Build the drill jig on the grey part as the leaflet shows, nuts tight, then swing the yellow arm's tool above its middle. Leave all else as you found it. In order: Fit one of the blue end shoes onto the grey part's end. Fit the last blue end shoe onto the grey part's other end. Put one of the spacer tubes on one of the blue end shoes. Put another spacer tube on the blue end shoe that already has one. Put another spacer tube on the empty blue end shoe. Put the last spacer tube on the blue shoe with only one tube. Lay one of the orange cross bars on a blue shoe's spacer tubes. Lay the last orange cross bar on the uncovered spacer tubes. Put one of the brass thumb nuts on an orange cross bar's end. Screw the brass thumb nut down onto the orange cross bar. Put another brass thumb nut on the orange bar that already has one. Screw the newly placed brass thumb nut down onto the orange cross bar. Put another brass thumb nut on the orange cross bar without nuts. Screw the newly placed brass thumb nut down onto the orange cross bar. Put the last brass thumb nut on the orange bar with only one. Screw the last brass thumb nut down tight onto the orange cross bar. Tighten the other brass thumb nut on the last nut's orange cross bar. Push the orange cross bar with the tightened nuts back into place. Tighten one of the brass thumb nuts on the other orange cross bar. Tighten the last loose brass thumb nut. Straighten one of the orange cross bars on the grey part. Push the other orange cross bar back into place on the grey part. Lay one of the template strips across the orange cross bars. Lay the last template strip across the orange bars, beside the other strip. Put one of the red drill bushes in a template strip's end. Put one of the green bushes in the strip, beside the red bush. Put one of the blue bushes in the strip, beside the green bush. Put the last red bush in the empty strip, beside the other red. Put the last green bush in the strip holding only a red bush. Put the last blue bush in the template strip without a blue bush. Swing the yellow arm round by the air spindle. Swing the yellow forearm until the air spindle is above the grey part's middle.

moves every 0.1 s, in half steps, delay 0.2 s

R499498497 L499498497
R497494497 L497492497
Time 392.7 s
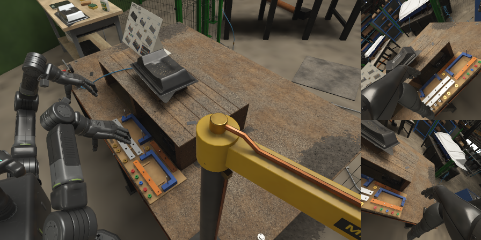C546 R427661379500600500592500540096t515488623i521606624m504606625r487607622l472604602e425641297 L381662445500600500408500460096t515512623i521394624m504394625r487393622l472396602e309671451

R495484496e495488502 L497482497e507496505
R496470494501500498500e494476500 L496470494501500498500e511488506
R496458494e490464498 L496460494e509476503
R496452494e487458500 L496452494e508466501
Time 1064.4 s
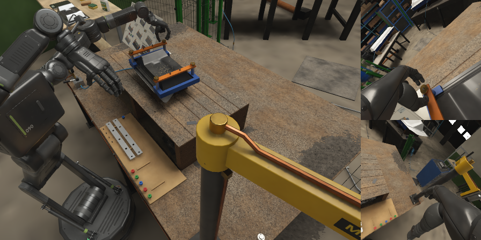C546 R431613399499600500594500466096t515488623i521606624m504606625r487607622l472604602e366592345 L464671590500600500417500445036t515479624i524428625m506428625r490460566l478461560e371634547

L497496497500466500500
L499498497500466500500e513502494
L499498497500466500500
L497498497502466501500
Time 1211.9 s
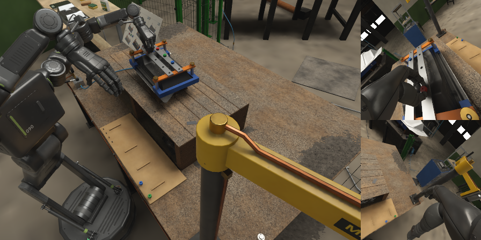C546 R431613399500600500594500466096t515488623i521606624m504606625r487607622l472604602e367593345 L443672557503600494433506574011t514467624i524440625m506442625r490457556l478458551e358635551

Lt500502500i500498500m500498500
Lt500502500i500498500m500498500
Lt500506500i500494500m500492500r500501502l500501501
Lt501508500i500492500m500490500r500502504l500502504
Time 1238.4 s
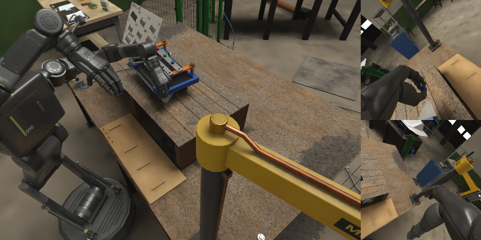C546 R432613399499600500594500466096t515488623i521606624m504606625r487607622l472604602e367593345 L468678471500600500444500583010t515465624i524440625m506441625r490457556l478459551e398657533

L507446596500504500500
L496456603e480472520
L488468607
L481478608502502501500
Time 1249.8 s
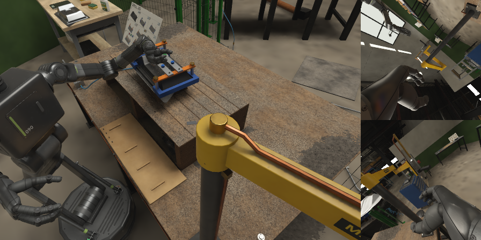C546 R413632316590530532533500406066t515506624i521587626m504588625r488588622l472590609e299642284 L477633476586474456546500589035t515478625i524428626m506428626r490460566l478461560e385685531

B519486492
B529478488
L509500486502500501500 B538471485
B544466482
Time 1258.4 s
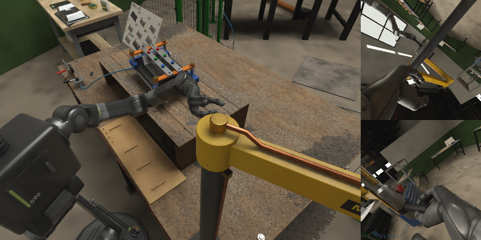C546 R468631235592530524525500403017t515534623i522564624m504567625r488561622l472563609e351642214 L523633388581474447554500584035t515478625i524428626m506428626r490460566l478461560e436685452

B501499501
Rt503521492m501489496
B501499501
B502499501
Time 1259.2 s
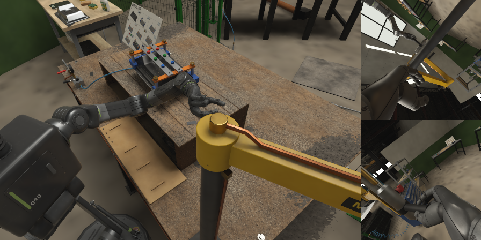C546 R470631234592530525526500403017t516534623i522564624m504567625r488561622l472563609e354642211 L523633388582474448554500584035t515478625i524428626m506428626r490460566l478461560e437685451

B507495505
B508495505
B509495505
B509494505
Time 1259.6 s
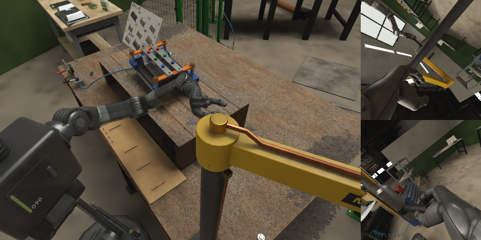C546 R473631233592530526528500404017t516534623i522564624m504567625r488561622l472563609e357642208 L524633387582474449553500585035t515478625i524428626m506428626r490460566l478461560e437685449

B509494506
B509494506
B509494506
B509494506
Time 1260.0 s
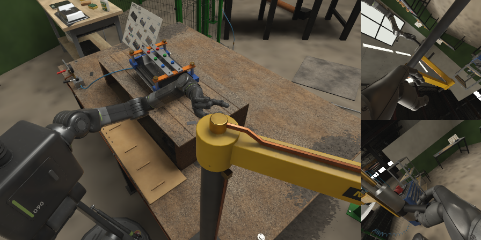C546 R478631231591530528529500404017t516534623i522564624m504567625r488561622l472563609e362642205 L526633385583474451551500586035t515478625i524428626m506428626r490460566l478461560e438685446

Ri498488497m500488495 B508495505
B508495505
B507495505
B507496504
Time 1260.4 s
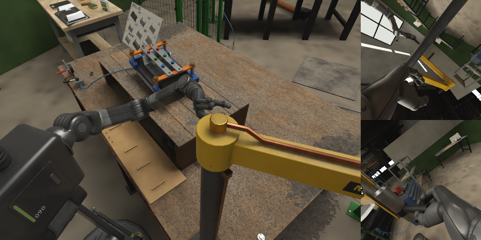C546 R482631229591530529531500405016t515534623i521564625m504567625r488561622l472563609e367642201 L528633384584474452550500587035t515478625i524428626m506428626r490460566l478461560e438685444

B506497503
B505497503
B503497502
B502498502
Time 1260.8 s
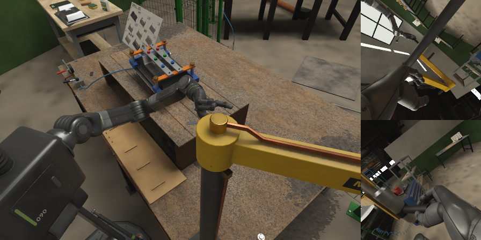C546 R485631228591530530532500405016t515534623i521564625m504567625r488561622l472563609e370642198 L529633384584474453549500587035t515478625i524428626m506428626r490460566l478461560e439685442

hold
hold
B501500500
B503499501
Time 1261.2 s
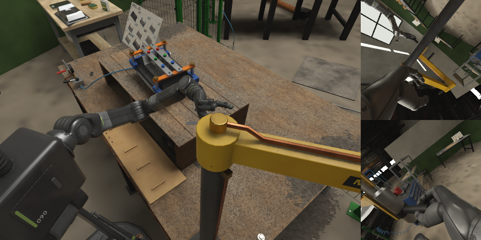C546 R485631227590529531532500405016t515534623i521564625m504567625r488561622l472563609e371642198 L529633384585474453548500587035t515478625i524428626m506428626r490460566l478461560e439685442

B504497503
B505496504
B506496504
B507496504
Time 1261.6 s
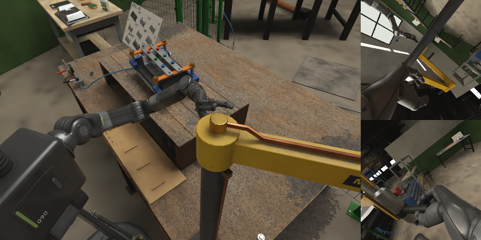C546 R487631227590530531533500406016t515534623i521563625m504567625r488561622l472563609e372642196 L530633383585474454548500588035t515478625i524428626m506428626r490460566l478461560e439685441

B508495505
B509495505
B509494505
B509494506
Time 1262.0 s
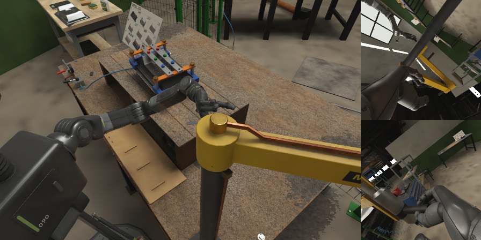C546 R491631226590530533534500406016t515534623i521563625m504567625r488561622l472563609e377642193 L531633383585474455547500588035t515478625i524428626m506428626r490460566l478461560e440685438

B509494506
B508495506
B508495505
Rt503520492m501487494 B508495505
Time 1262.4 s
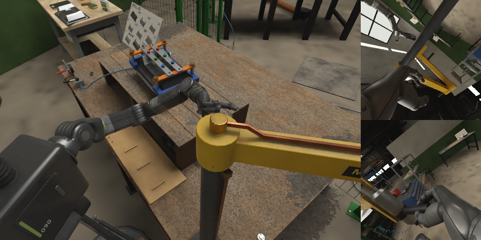C546 R495631224589529534536500407016t515534623i521563625m504567625r488561622l472563609e382642190 L533633381586474456545500589035t515478625i524428626m506428626r490460566l478461560e441685436

B507495504
B506496504
B505497503
B504497503
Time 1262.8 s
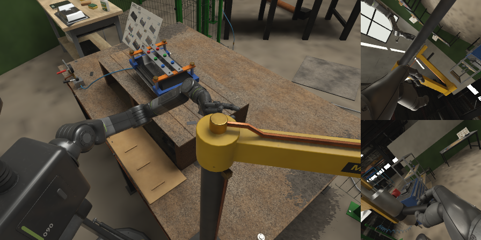C546 R499631222589529536537500407016t515534623i521563625m504567625r488561622l472563609e385642187 L535633380587474457544500590035t515478625i524428626m506428626r490460566l478461560e441685434

B503498502
hold
B501500500
B501499501
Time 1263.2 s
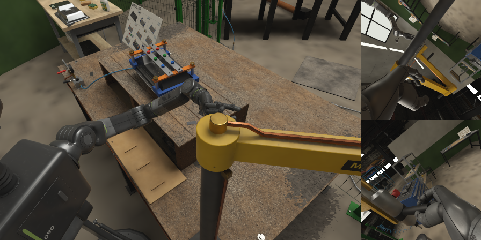C546 R500631222589529536538500407016t515534623i521563625m504567625r488561622l472563609e387642186 L535633380587474458544500590035t515478625i524428626m506428626r490460566l478461560e442685433

B502498502
B504498503
B505497503
B506496503
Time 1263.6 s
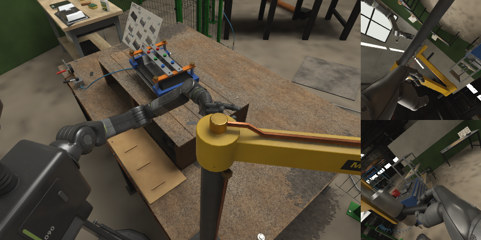C546 R501631222588529536538500408016t515534623i521563625m504567625r488561622l472563609e388642185 L535633380587474458543500590035t515478625i524428626m506428626r490460566l478461560e442685432

B507495504
B508495505
B508495506
Rt502519493m501486494 B509495506
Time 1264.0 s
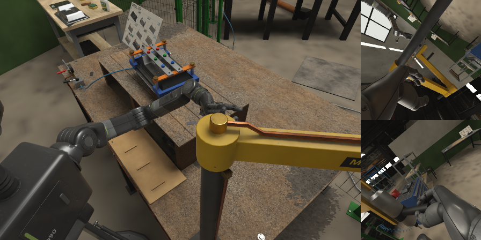C546 R504631221588529538539500408016t515534623i521563625m504567625r488561622l472563609e392642182 L537633379588474459542500591035t515478625i524428626m506428626r490460566l478461560e443685430

B509494506
B509494505
B508494505
B508495505
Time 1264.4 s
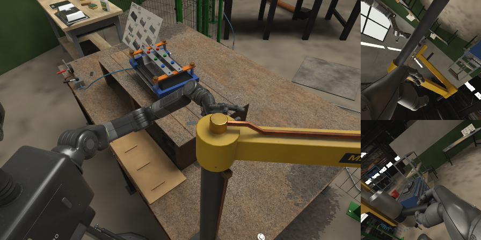C546 R509631219587529539541500409016t515534623i521563625m504568625r488561622l472563609e397642179 L539633379588474461540500591035t515478625i524428626m506428626r490460566l478461560e444685428

B508495505
B507496505
B506496504
B505497503
